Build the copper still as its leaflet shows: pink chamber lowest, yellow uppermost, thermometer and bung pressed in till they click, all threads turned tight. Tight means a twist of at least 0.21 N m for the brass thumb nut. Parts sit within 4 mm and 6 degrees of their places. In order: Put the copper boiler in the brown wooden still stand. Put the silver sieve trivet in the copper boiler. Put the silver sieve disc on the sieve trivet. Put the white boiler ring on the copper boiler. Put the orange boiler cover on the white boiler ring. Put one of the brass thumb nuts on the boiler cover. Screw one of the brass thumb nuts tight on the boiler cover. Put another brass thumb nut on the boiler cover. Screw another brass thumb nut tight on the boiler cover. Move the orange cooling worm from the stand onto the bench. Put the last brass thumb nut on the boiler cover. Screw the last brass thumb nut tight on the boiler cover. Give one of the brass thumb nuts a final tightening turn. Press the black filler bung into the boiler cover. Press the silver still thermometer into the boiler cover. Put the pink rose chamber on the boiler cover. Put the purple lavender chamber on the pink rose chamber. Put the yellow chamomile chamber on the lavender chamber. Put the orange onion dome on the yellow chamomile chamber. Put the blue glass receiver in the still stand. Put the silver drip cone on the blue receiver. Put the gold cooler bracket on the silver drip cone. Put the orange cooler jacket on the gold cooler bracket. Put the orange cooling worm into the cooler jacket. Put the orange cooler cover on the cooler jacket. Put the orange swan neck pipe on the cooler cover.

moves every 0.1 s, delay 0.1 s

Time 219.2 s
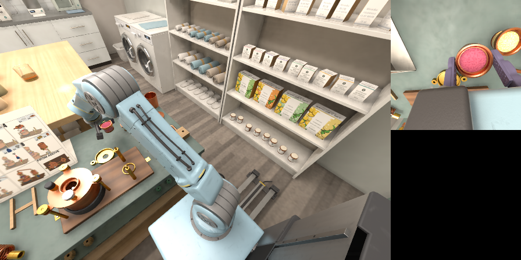C549 R380640373477594526573500568057e451552324

R503483450500497500500
R503483450e512480473
R504483449499498499500e513481473
R504483450499497499500
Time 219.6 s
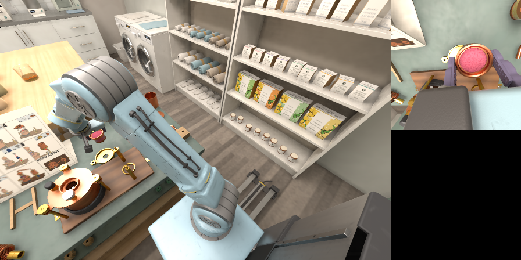C549 R381632351476594525571500571057e456541311

R504483450
R504484450500498500500
R503485449500497500500
R503485449
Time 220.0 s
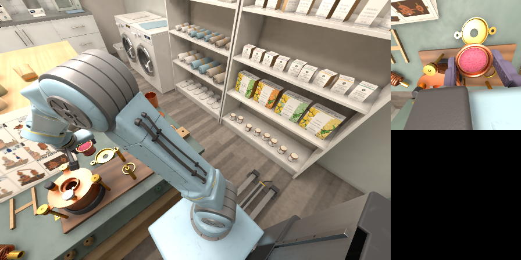C549 R383625328475594524568500573057e461534298

R504486449500498500500
R504487448500497500500
R503490452
R503494456500498499500
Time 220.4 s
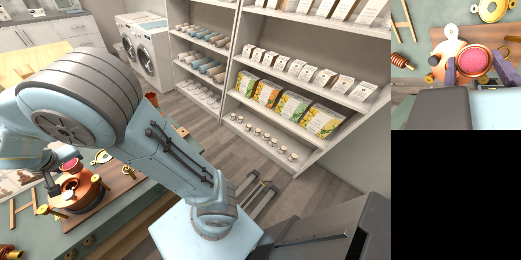C549 R384619306474594523565500576057e467530287

R503499467
R501503480500499500500
R500504491
hold
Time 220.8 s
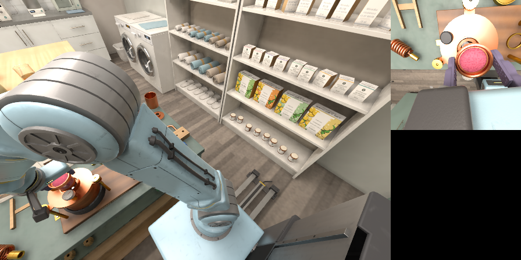C549 R385619293474594523564499577057e469529281

hold
hold
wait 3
R497503503
R494507505499500500500
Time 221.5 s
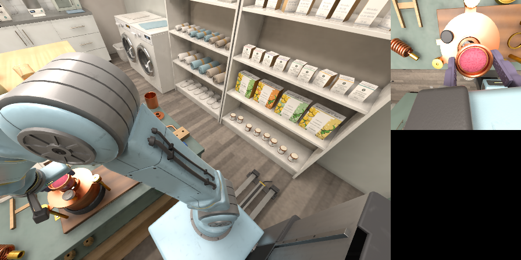C549 R385620293474594522564499577057e468529281

R495509504
R498509501
R500509500
R500508500
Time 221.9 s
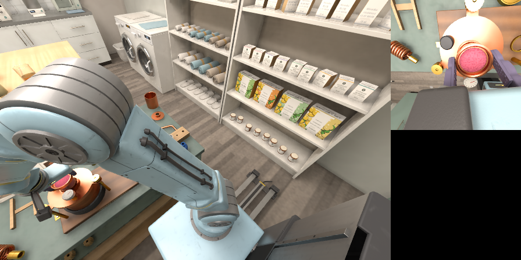C549 R384624295474594521564500577057e465530282

R500505500
hold
hold
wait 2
R500500500500500500512
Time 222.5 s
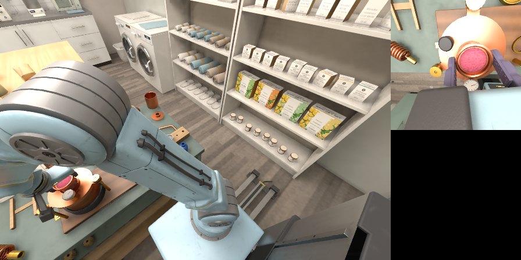C549 R383625295474594522564500577057e464531282

hold
hold
hold
R500496499
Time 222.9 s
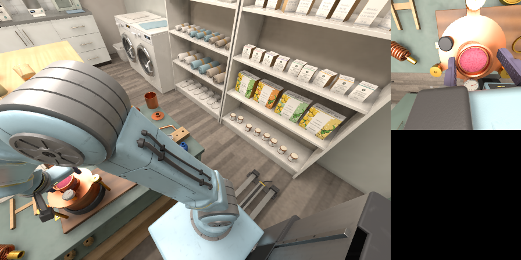C549 R383625295474594522564500577069e464531282

R499489498
R500482501
R502479508499500499500
R506485521498500498500
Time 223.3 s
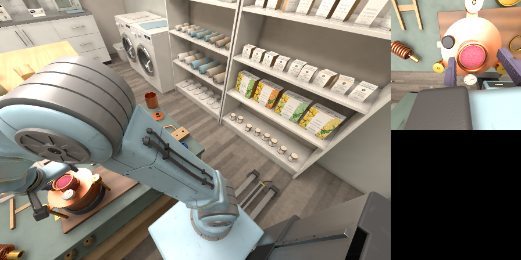C549 R384620295474594522564500577069e466530282

R510497536498500497500
R513507546497500497500
R514513549497500497500
R514516550497500497500
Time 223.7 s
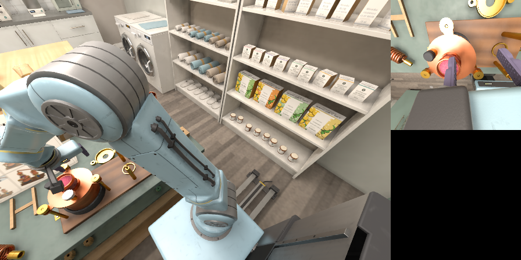C549 R388619311478596518564500577069e469529289

R514517550497500496500
R515517551497500496500
R514516549497500497500
R514516549498500496500
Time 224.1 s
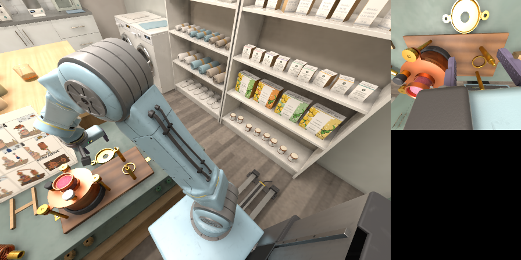C549 R395627333483598513564501577069e467531301

R514517550498500496500
R514517550497500497500
R515516550497500497500
R514516549497500496500
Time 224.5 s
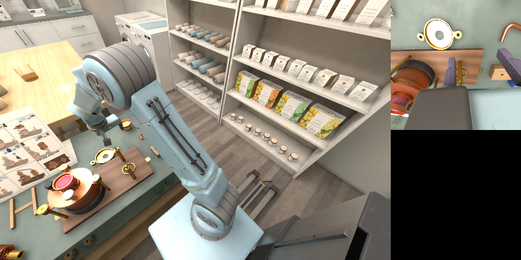C549 R401634355489599508564501577069e465536315

R514517550497501496500
R514517550498501496500
R514516550498500497500
R514516548497500497500
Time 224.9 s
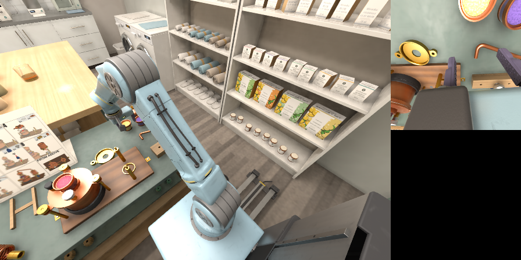C549 R407641377495600504564500577069e463545329

R514515546497500497500
R511513538498500497500
R508509528499500498500
R504505515
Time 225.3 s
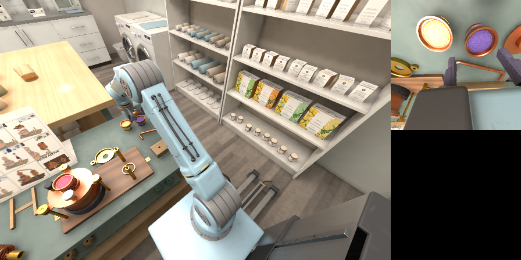C549 R413648396499600500564500577069e462556343

R502501506
hold
hold
hold
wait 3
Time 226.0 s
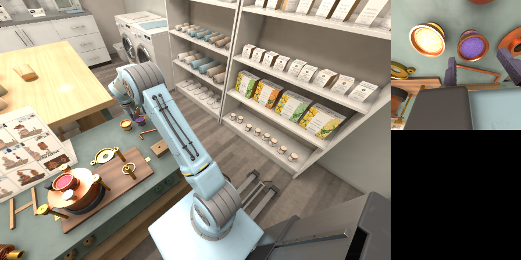C549 R413648398499600500564500577069e463558345

R499506501500500499500
R499512502
R499515501
R500514500
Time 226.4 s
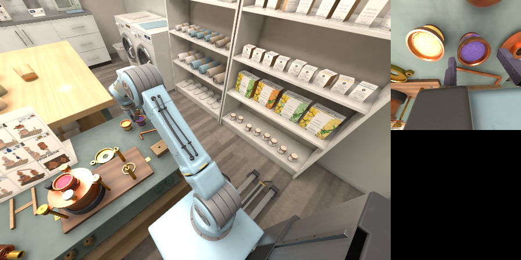C549 R413652399500600500564500577069e462560346

R500512501
R501509502
R501504502
hold
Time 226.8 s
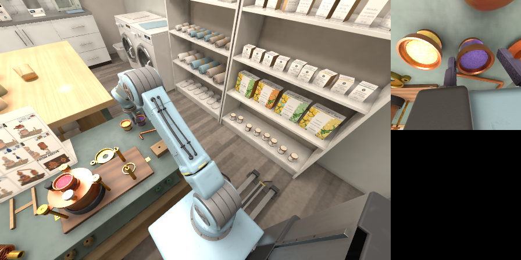C549 R413656399500600500564500577069e460562348

R500500500
R500500500500500500460
R500500500500500500460
R500500500500500500460
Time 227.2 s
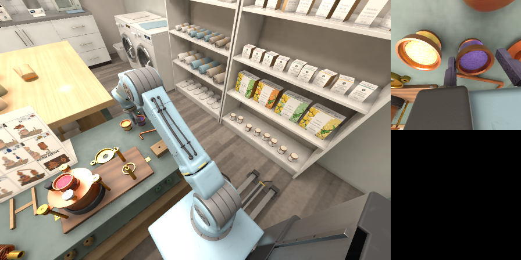C549 R413656399500600500564500577063e460562348

R500500499500500500460
R500500500500500500490
R500500500500500500490
R500500500500500500490
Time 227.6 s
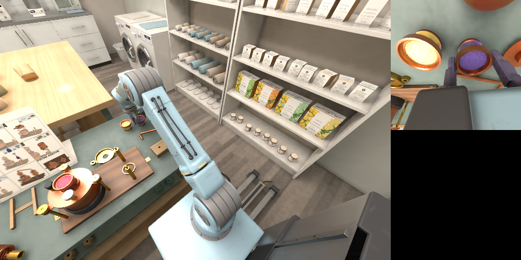C549 R413656399500600500564500577056e460562348

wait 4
R500491499
R499480496500501500500
R496469485500502500500
R493465473
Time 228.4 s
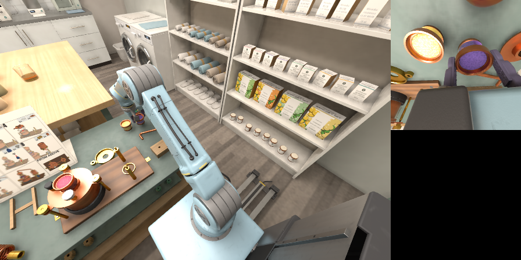C549 R413651398500600500565500576056e461560346

R489468462500502499500
R487475455
R486479451500502500500
R487480450500502500500
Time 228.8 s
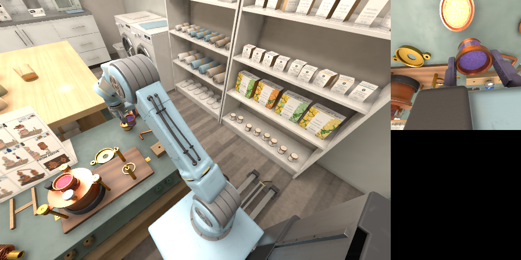C549 R408638380501600500567499574056e462549334

R487481451499502500500
R486481451499502500500
R487481450500502500500
R487481450500502499500
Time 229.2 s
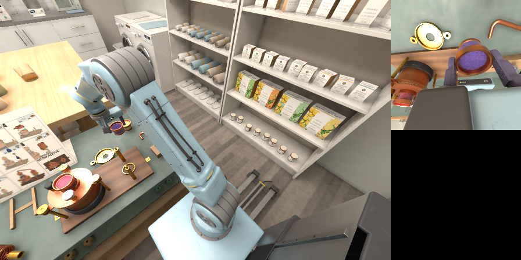C549 R402629358500600500569500572056e463541321

R486481450500502499500
R486481450500502500500
R486481451499502500500
R487481451499502500500
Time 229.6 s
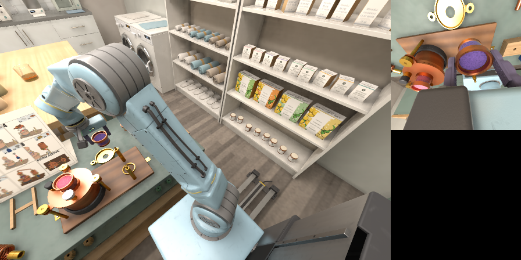C549 R396621336501600500572499570056e463535308

R486481451500502500500
R486481450500502500500
R486481450500502500500
R487483452500502500500
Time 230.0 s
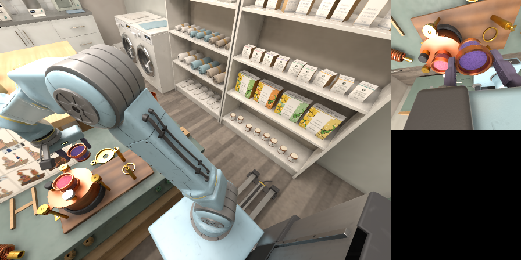C549 R390613315501600500574499567056e464532298

R488487454500502500500
R489494459
R492503471499501500500
R496509485
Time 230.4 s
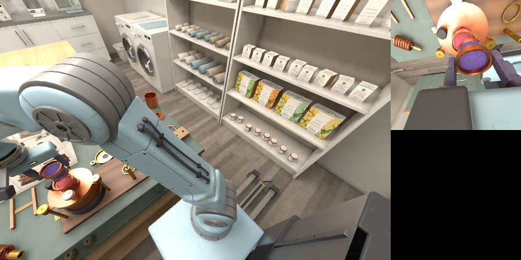C549 R385608296501600500576499565056e463532291

R498507495
hold
R500500500
hold
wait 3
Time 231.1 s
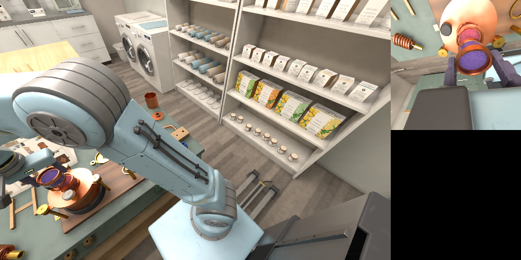C549 R384611293501600499576500565056e461533289

R499504503501500499500
R498508506
R499510505
R500510502
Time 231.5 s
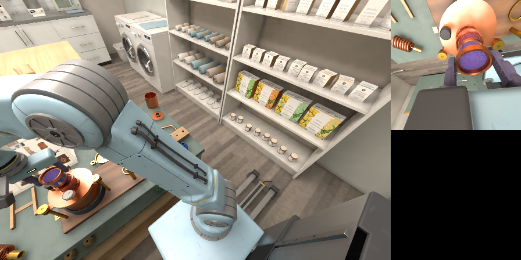C549 R384613295502600500576499565056e460534290

R500510500
R500508500
R500504500
hold
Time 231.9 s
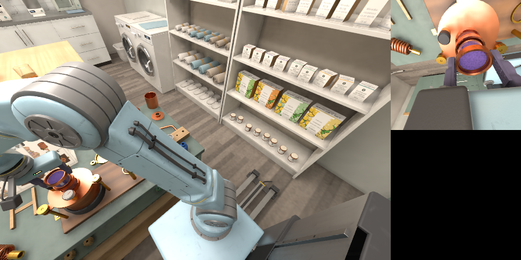C549 R384617295502600500576499565056e459535290

hold
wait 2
R500500500500500501512
hold
hold
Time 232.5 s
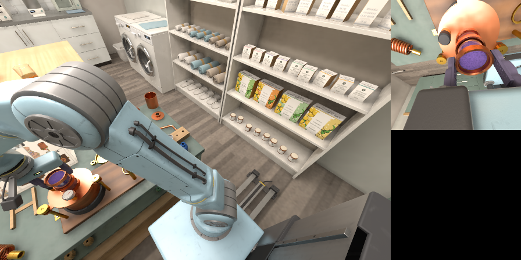C549 R384617295501600500576499565062e459535290

hold
R500497500
R499490499
R499483501
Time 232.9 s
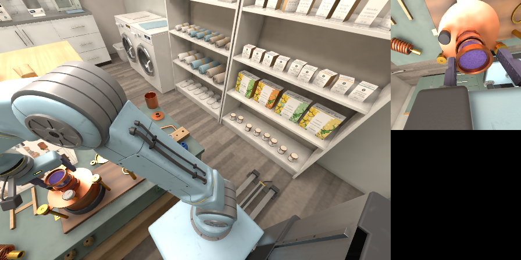C549 R383616295501600500576499565069e459535290

R500480505
R502486515
R503497530
R504508541
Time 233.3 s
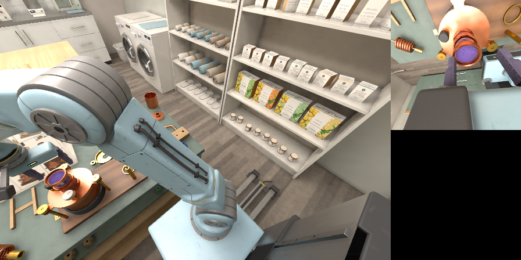C549 R384609300501600500576499565069e461533291

R505516546
R506520546
R506521547
R506520547
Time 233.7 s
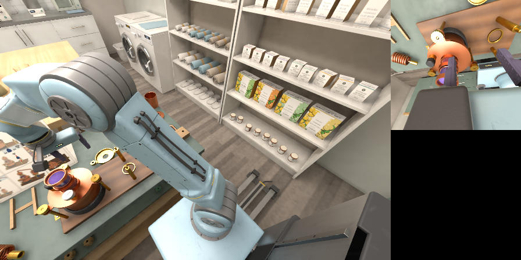C549 R386617319501600500576499565069e460535299

R507520547
R506521547
R506520546501501500500
R506520546
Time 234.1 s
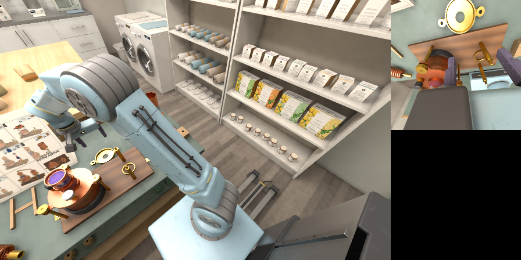C549 R389626340501600500576499565069e457540309

R506520546
R506521547
R506521547
R506520547
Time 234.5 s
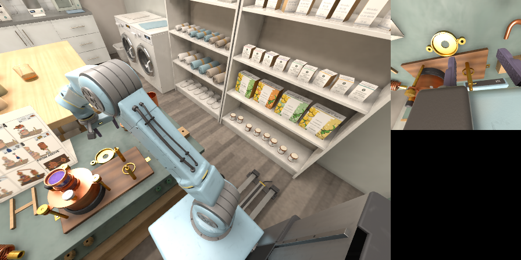C549 R392635361501600500577499564069e454547320

R506520547
R505520545
R505519542
R505515534
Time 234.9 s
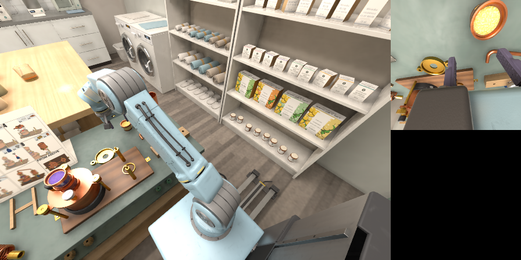C549 R394644381501600500577499564069e452557333

R503510524
R501506513
R501502505
R501500501
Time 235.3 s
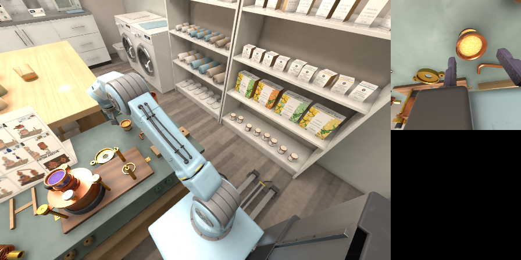C549 R395648390501600500577499564069e451564340

hold
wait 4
R498506500500500501500
R496513501
R497516501
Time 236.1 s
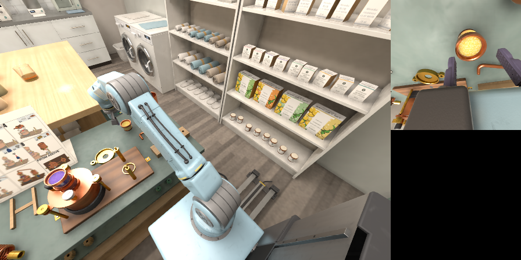C549 R395648390500600501577499564069e451564340

R499515500
R501513500
R501510501499499500500
R501505501
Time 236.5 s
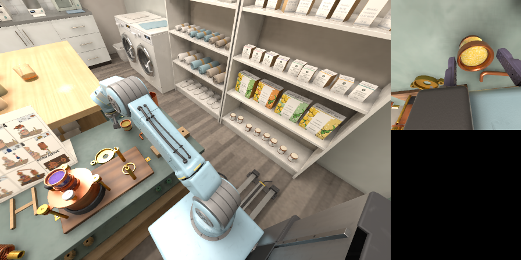C549 R395655390500600500577500564069e450567342

hold
hold
R500500500500500500460
R500500500500500500460
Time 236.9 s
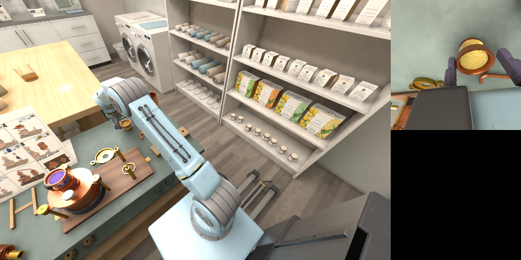C549 R395656391500600500576500565069e450568343

R500500500500501500460
R500500500500501500460
R500500500500500500490
R500500500500500500490
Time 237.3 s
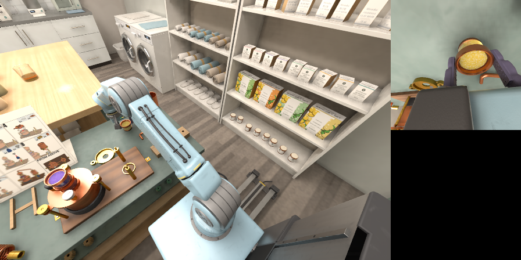C549 R395656391500600500577500564057e450568343

R500500500500500500490
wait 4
R500491500
R500481498
R500467492
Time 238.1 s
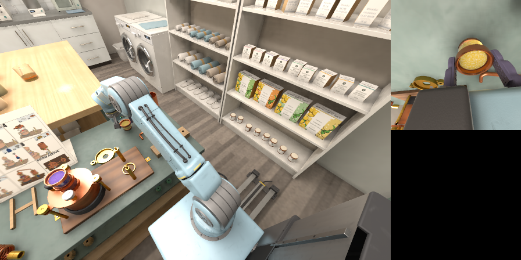C549 R395654390500600499577500564057e450568342

R499460485
R497459474
R496464464
R495470456
